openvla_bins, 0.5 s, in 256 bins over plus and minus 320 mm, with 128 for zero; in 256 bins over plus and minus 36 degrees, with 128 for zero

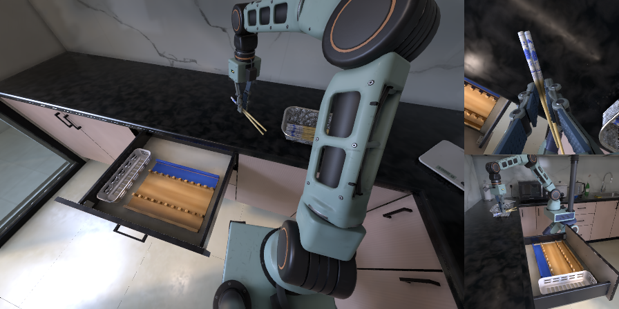R 44 -201 648, 2 63 78, 85 -42 32, 13. Base. Camera 1349, 0 -58 -81

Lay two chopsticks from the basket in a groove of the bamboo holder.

75 148 121 125 166 177 0 128 128 128
